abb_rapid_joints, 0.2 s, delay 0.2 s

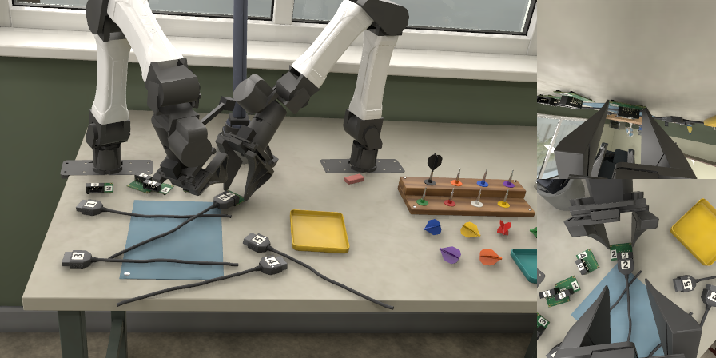R joints 25 11 105 70 66 65, 266 -87 898, -26 33 -91, 67 74 8, 58. L joints 74 -2 143 -6 110 19, 197 -23 816, 51 -54 -67, 73 68 1, 54. Camera 1352 -203 1500, -86 18 -49, 16 98 8
T_ROB_R: MoveAbsJ [25.0,11.5,105.0,69.7,65.9,64.6], vmax, fine, tool0;
T_ROB_R: g_MoveTo 58.0;
T_ROB_L: MoveAbsJ [74.4,-2.1,143.2,-5.6,110.1,18.8], vmax, fine, tool0;
T_ROB_L: g_MoveTo 53.7;

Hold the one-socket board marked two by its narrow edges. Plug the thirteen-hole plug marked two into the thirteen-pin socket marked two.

T_ROB_R: MoveAbsJ [23.5,8.2,100.3,73.2,69.0,50.4], vmax, fine, tool0;
T_ROB_L: MoveAbsJ [74.3,-1.0,143.6,-7.8,110.0,18.8], vmax, fine, tool0;
T_ROB_L: g_MoveTo 65.4;
